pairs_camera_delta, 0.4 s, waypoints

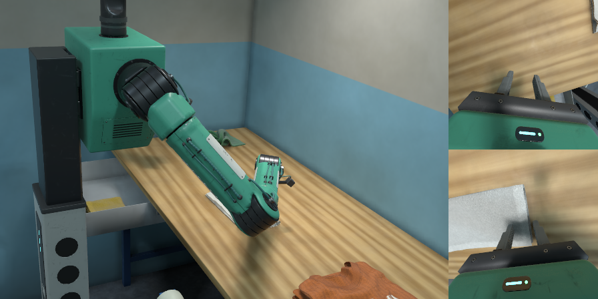R 121 240 1744, -10 90 43, 46 43 -78, 43. L -212 -48 2111, 14 92 37, -4 38 -92, 43. Base. Camera 1696, 6 -93 -37

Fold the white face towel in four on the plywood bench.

R: position x=-1 y=+13 z=+6 | L: position x=+0 y=+0 z=+0 | base forward=+0 left=+0 turn_left=+0.0
